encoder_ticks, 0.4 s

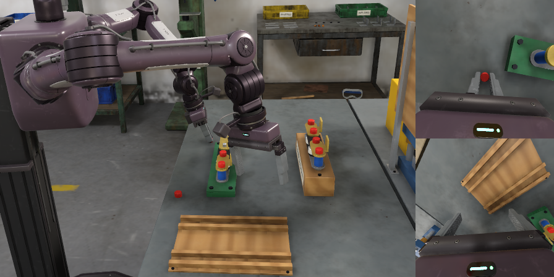R joints 123 55 -125 90 -76 11 78, 550 -366 182, 16 -5 -99, -69 71 -15, 110. L joints 99 53 -122 117 -53 -23 -35, 471 212 19, 34 -2 -94, -5 -100 0, 20. Torso joints 712. Base. Camera 387 -1262 684, 5 91 -41, 100 -7 -4
3453,2669,624,3074,1183,2176,2940,110,3173,2651,655,3374,1441,1787,1649,20,712,0,0,2048

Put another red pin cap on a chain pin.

3450,2670,624,3075,1186,2174,2941,110,3191,2651,651,3383,1432,1795,1660,1,715,0,0,2048
